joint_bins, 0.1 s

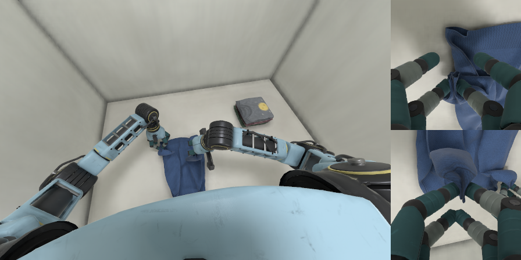R joints 22 39 -58 138 30 -92 -19, 324 -58 956, 27 24 -93, -7 97 23, 0, tips 18 -1 131, 19 15 131, -19 4 131, -19 -5 132. L joints 36 23 -55 87 -131 98 -42, 421 111 852, -17 0 -99, 1 -100 0, 36, tips 19 27 131, 19 -26 131, -19 -11 133, -19 6 132. Torso joints 796. Base. Camera 118 -13 1479, 49 -10 -87, -19 -98 0

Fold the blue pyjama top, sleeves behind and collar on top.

128 128 128 128 128 128 128 0 128 128 128 128 128 128 128 128 128 128 128 128 128 128 128 128 128 128 128 86 128 128 128 128 128 128 128 128 128 128 128 128 128 128 128 128
